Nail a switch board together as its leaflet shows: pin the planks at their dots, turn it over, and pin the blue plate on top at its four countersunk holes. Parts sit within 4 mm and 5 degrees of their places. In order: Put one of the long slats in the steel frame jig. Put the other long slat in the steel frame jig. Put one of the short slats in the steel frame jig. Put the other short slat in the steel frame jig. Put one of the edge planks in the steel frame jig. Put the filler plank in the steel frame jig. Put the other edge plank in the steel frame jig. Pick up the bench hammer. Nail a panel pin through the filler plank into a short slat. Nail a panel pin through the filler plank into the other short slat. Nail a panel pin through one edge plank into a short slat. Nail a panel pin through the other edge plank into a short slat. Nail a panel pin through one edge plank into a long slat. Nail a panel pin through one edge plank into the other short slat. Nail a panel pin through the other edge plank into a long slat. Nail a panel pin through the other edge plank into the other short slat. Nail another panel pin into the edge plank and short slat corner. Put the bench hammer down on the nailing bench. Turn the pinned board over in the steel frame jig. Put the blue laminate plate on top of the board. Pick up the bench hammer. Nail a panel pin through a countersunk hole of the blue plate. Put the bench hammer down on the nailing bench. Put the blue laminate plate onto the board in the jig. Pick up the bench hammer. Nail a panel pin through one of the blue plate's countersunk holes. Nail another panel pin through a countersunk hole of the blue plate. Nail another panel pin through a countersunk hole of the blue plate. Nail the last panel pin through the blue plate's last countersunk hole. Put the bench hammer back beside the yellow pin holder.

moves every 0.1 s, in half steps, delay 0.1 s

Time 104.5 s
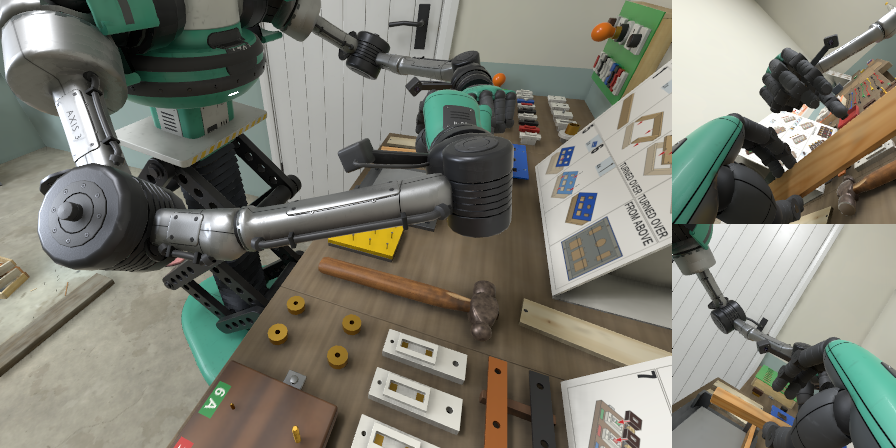C539 R529551358506569572519428567030t515524624i524569625m506569625r490540566l479539559e444550313 L550560364496571429518570569024t514473624i524433625m506433625r490457556l478458551e519548486

hold
hold
R501512513497500501500
R501526527497500503500
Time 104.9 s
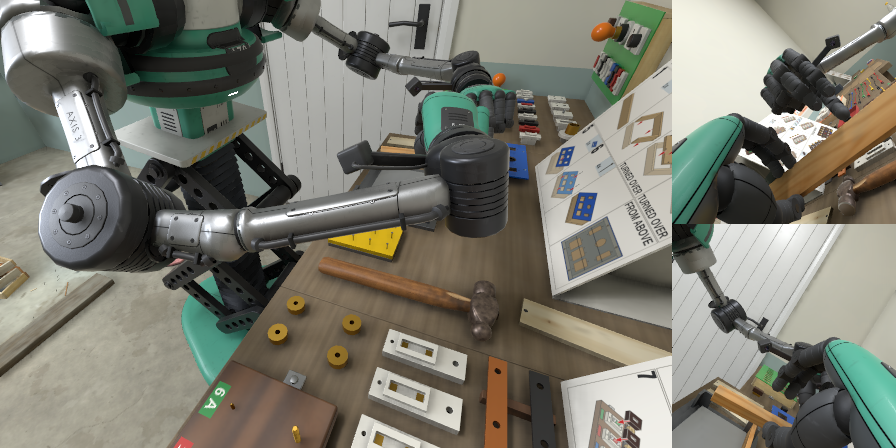C539 R529551358506569572519428567030t515524624i524569625m506569625r490540566l479539559e443550313 L550560364496571429518570569025t515473624i524433625m506433625r490457556l478458551e519548486

R502532531
R503526528499500502500
R502514516
hold
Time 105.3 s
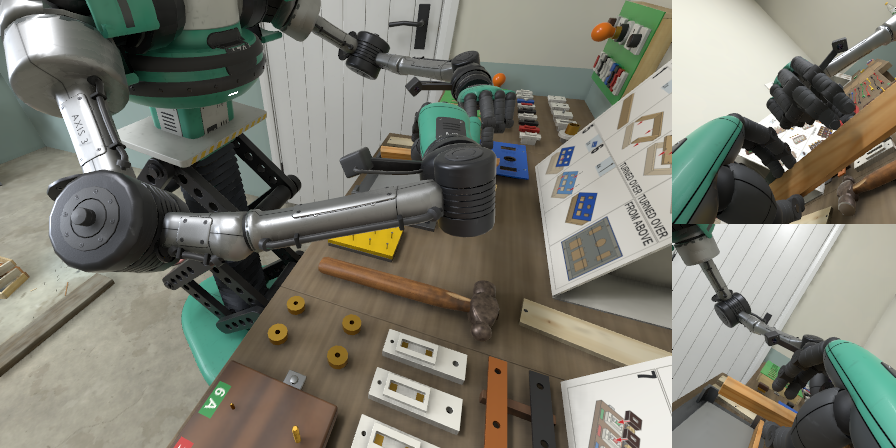C539 R529557364505571571520430568030t515524624i524569625m506569625r490540566l479539559e444553315 L550560364496571429518570569025t515473624i524433625m506433625r490457556l478458551e519548486

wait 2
R500500500
Rt500505500i500496500m500496500
hold
Rt500505500i500495500m500496500
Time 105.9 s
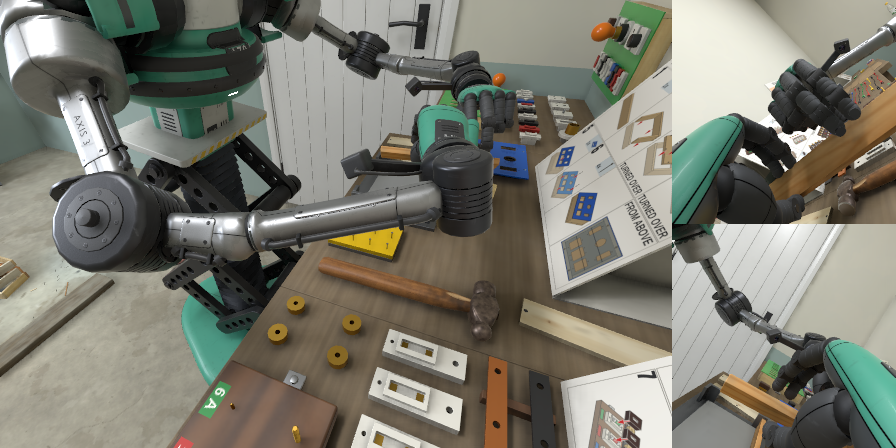C539 R529558364505571571520430569028t515525624i524568625m506569625r490540566l479539559e444553315 L550560364496571429518570569025t515473624i524433625m506433625r490457556l478458551e519548486

Rt500504500i500495500m500496500
Rt500504500i500495500m500496500
Rt500504500i500495500m500496500
Rt500504500i500495500m500496500
